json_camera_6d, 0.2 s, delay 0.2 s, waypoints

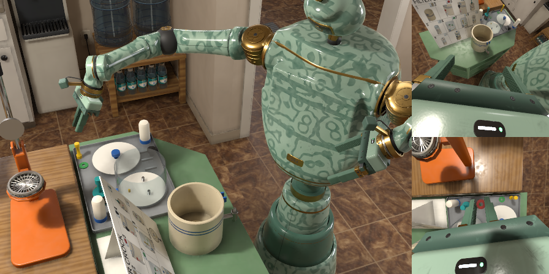R -403 -35 1580, -41 81 41, -49 -58 65, 19. L 318 62 1213, -72 34 61, 33 -60 73, 110. Base. Camera 1266, 2 -76 -65
{"right": {"position": [-0.403, -0.035, 1.580], "rotation": [-0.768, -0.064, -0.637, -0.492, -0.577, 0.652], "gripper": 0.019}, "left": {"position": [0.318, 0.062, 1.213], "rotation": [-0.614, -0.721, -0.320, 0.331, -0.604, 0.725], "gripper": 0.110}, "base": [0.000, 0.000, 0.000]}

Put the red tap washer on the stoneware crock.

{"right": {"position": [-0.356, -0.077, 1.526], "rotation": [-0.686, 0.041, -0.726, -0.641, -0.506, 0.577], "gripper": 0.000}, "left": {"position": [0.317, 0.062, 1.212], "rotation": [-0.609, -0.725, -0.321, 0.333, -0.601, 0.727], "gripper": 0.110}, "base": [0.000, 0.000, 0.001]}
